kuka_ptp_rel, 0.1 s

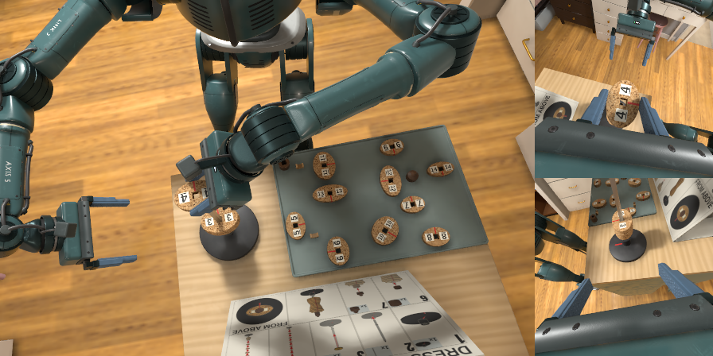R joints 87 37 -86 50 -49 93 -93, 563 -209 185, -21 67 -71, 96 30 0, 110. L joints 110 28 -95 86 -59 54 -20, 523 -28 323, 17 -66 -73, -97 -25 0, 52. Torso joints 370. Base. Camera 694 152 900, -33 -10 -94, -4 100 -9

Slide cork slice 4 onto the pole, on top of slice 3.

L: PTP_REL {A1 -0.62, A2 0.18, A3 -0.31, A4 0.53, A5 -0.54, A6 -0.74, A7 0.03}
L: GRIP(45.9)
